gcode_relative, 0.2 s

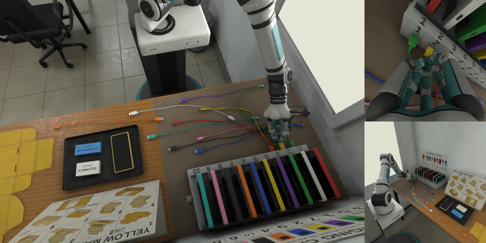R 654 387 851, 78 -6 -62, -24 -95 -21, 1, tips 0 -10 148, 17 -7 144, 6 1 147, -1 8 150, -7 -1 151. Base. Camera 808 -36 1599, -38 6 -92, 20 98 -2

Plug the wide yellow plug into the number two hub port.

G91 G1 X2.7 Y0.2 Z0.2 A0.0 B0.0 C0.0 S0.0
